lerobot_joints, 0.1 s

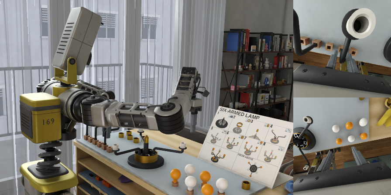R joints 97 71 -73 106 99 -112 36, 390 -350 267, 0 0 -100, 3 -100 0, 60. L joints 97 56 -108 121 -91 78 -114, 360 210 90, -4 0 -100, 2 -100 0, 28. Torso joints 443. Base. Camera -500 -1215 613, 61 77 -18, 79 -62 3
{"right_j1.pos": 96.9, "right_j2.pos": 70.5, "right_j3.pos": -73.3, "right_j4.pos": 105.9, "right_j5.pos": 98.9, "right_j6.pos": -111.6, "right_j7.pos": 35.9, "right_grip.pos": 55, "left_j1.pos": 96.7, "left_j2.pos": 55.6, "left_j3.pos": -107.8, "left_j4.pos": 121.3, "left_j5.pos": -91.2, "left_j6.pos": 78.4, "left_j7.pos": -114.0, "left_grip.pos": 26, "t1.pos": 443.2, "forward.pos": 0.0, "left.pos": 0.0, "turn_left.pos": 0.0}

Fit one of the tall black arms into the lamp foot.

{"right_j1.pos": 96.9, "right_j2.pos": 70.5, "right_j3.pos": -73.3, "right_j4.pos": 105.9, "right_j5.pos": 98.9, "right_j6.pos": -111.6, "right_j7.pos": 35.9, "right_grip.pos": 55, "left_j1.pos": 96.7, "left_j2.pos": 55.7, "left_j3.pos": -107.8, "left_j4.pos": 121.5, "left_j5.pos": -91.2, "left_j6.pos": 78.5, "left_j7.pos": -113.9, "left_grip.pos": 0, "t1.pos": 443.2, "forward.pos": -0.1, "left.pos": 0.0, "turn_left.pos": 0.0}
